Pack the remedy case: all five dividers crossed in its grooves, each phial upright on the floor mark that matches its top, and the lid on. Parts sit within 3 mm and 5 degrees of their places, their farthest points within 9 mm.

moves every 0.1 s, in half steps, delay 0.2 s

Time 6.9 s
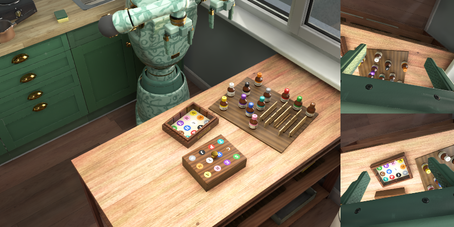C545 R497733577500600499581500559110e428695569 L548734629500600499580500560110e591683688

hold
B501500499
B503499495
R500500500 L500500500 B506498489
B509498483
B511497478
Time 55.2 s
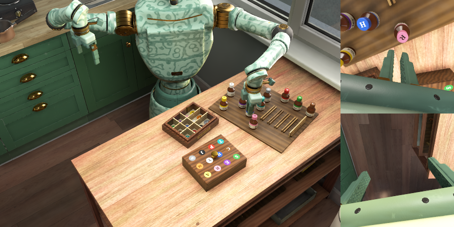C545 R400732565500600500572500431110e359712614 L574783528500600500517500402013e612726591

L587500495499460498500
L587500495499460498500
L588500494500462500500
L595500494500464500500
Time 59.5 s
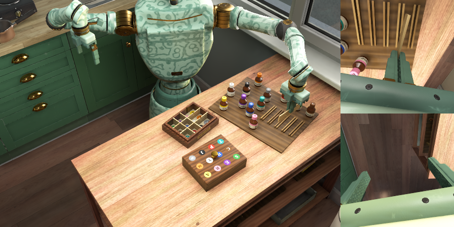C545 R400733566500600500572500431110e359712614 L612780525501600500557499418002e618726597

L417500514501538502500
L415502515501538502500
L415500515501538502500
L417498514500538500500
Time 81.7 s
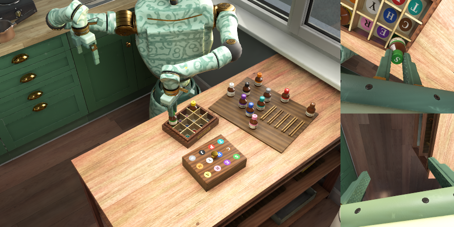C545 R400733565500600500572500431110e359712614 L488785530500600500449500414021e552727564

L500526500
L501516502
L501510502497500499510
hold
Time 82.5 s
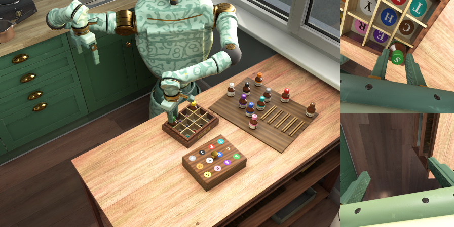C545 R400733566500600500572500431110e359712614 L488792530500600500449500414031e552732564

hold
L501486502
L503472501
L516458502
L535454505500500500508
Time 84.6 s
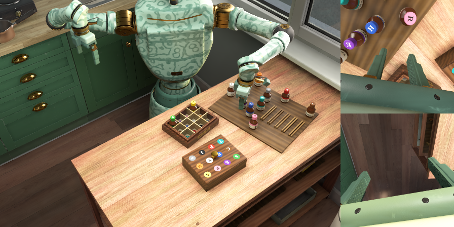C545 R400732566500600500572500431110e359712614 L568781537500600500461500408039e615728594

L613500512499494498500
L612500511500494500500
L610500511500494500500
L613498512499494498500
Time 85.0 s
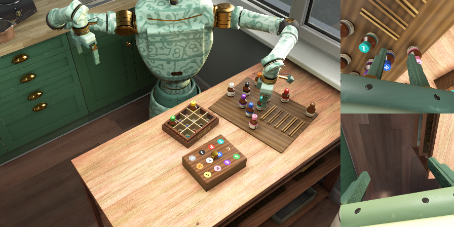C545 R400733566500600500572500431110e359712614 L593781539500600499466499406039e623729606

L611498513499494498500
L610500511500494500500
L612500511500494500500
L608500510499496498500
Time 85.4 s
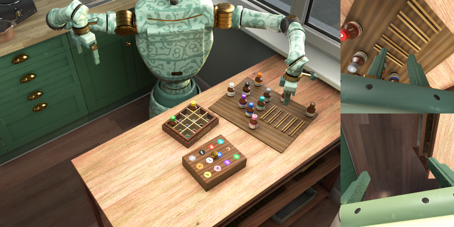C545 R400732566500600500572500431110e359712614 L617781542500600500470499405039e627730614

L593504510
L575508509499498498500
L549512504
L527512502
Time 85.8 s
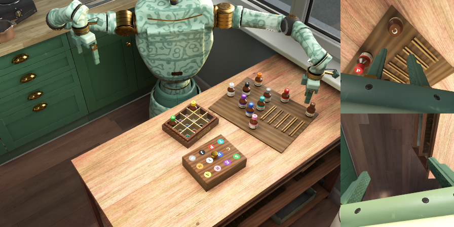C545 R400732566500600500572500431110e359712614 L640782544499600500473500404039e627731616

L511506500
hold
hold
hold
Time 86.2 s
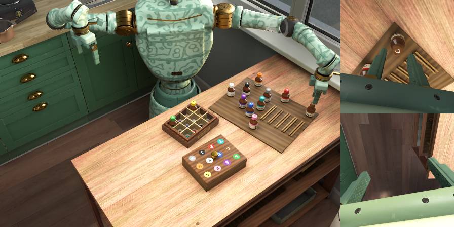C545 R400732566500600500572500431110e359712614 L648784545499600500473500404039e627732615

hold
L497506499
L497516499
L497524499e499500498
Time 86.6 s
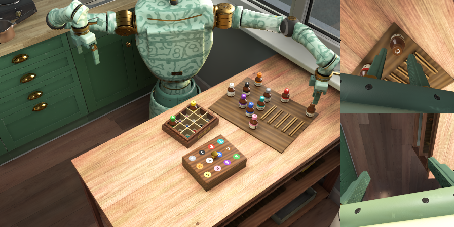C545 R400732566500600500572500431110e359712614 L647785544500600500473499404039e627732614

L498528501
L498524501
L501520502502500499500
L500514500
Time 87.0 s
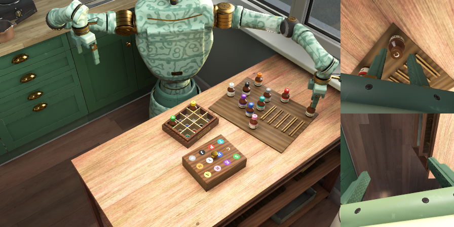C545 R400732566500600500572500431110e359712614 L647790544500600500473500404039e627733614

L500508500
hold
hold
L501500502500500500473
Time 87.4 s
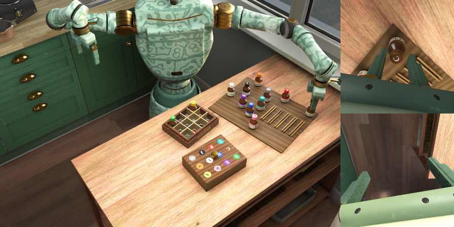C545 R400732566500600500572500431110e359712614 L647793544500600501473501404039e626734614

hold
hold
L498500501
hold
hold
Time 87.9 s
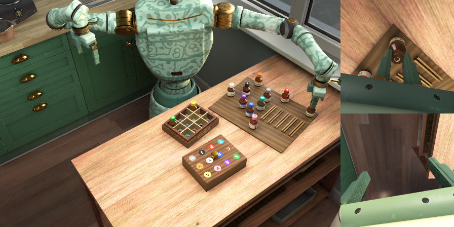C545 R400732566500600500572500431110e359712614 L647793544500600501473501404021e626734614

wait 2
L501488502
L501472502
L500446500
L496424500
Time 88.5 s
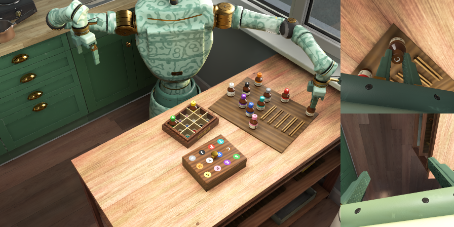C545 R400733565500600500572500431110e359712614 L647791544500600501473501404021e626734614

L481418497
L464422495
L436440491500498500500
L413460488
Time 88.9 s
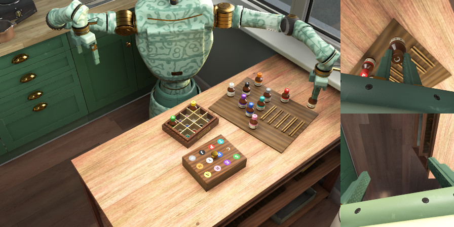C545 R400732566500600500572500431110e359712614 L644776544500600500473500404021e627730614

L399480485500496500500
L392492483501494502500e493486483
L392498483501494502500
L392500483501494502500
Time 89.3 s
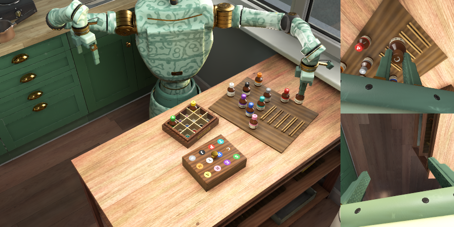C545 R400732566500600500572500431110e359712614 L626768541501600500476500403021e626727613

L390500484501494502500
L390500484501494502500
L392498483500494500500
L392498483500494500500
